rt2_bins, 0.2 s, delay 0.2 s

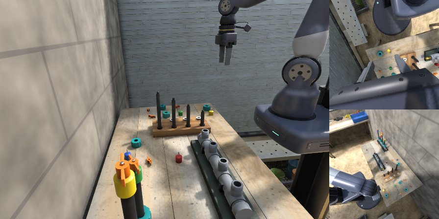R 274 -205 263, -1 -1 -100, 0 100 -1, 61. Base. Camera 628 636 401, -7 -92 -39, -99 10 -4

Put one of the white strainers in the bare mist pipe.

0 154 149 101 128 128 128 172 128 128 128
